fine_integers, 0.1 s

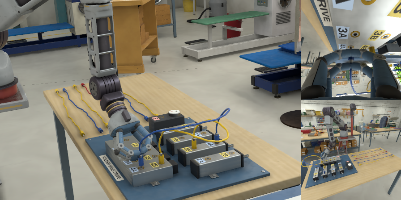R 535 -414 72, 14 -69 -71, 98 18 2, 0, tips 18 -4 131, 18 5 132, -18 7 130, -18 -8 131. Base. Camera 151 -1615 661, 32 89 -31, 93 -36 -7
53467,-41412,7228,15818,18784,-6284,0,1842,-393,13089,1842,479,13158,-1842,729,13024,-1842,-761,13053,0,0,0

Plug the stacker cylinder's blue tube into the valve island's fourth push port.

53470,-41325,7030,15685,18654,-6458,25,1842,2009,10744,1842,-3099,9312,-1842,-2705,9611,-1842,2700,9588,0,8,0
